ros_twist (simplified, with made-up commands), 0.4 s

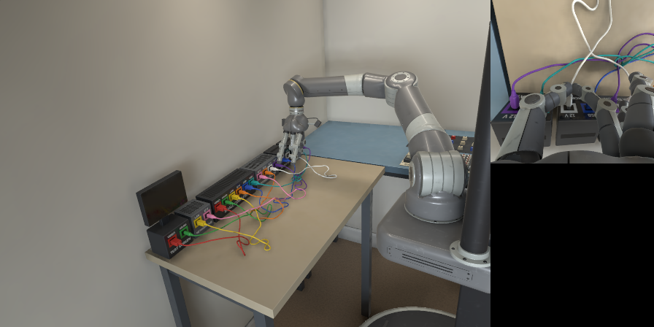R 645 -223 61, -2 14 -99, -15 98 14, 0, tips 0 -11 176, 30 107 170, 0 6 178, -30 108 170. Base. Camera -143 940 653, 63 -67 -40, -76 -64 -13

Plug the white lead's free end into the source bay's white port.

twist: {linear: {x: 0.016, y: 0.004, z: 0.002}, angular: {x: 0.00, y: 0.00, z: 0.00}}
gripper: {position: 0.000}
thumb: {thumb_x: 0.000, thumb_y: 0.000, thumb_z: 0.000}
index: {index_x: 0.000, index_y: -0.017, index_z: 0.007}
middle: {middle_x: 0.000, middle_y: 0.000, middle_z: 0.000}
ring: {ring_x: 0.000, ring_y: -0.015, ring_z: 0.009}
cmd_vel: {linear: {x: 0.000, y: 0.000}, angular: {z: 0.000}}
